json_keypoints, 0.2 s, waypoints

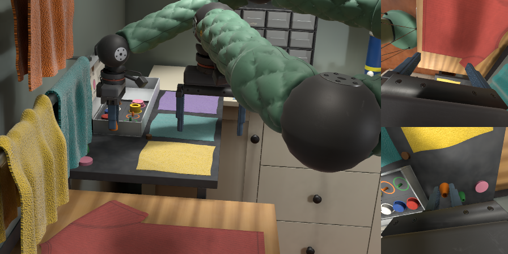R 913 -261 76, 0 0 -100, 0 100 0, 23. L 620 162 251, 0 0 -100, 100 0 0, 110. Base. Camera 561 1331 708, 8 -93 -37, -99 -10 4
{"right": {"points": [912.8, -260.9, 195.5, 913.0, -282.7, 75.5, 912.9, -239.4, 75.5]}, "left": {"points": [620.5, 162.4, 371.3, 685.0, 162.2, 251.0, 555.0, 162.3, 251.5]}, "base": [0.0, 0.0, 0.000]}

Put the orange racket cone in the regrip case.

{"right": {"points": [904.8, -281.5, 205.5, 905.0, -302.1, 85.6, 905.0, -261.7, 85.5]}, "left": {"points": [619.2, 162.4, 371.5, 685.3, 161.4, 252.1, 555.3, 161.9, 250.9]}}
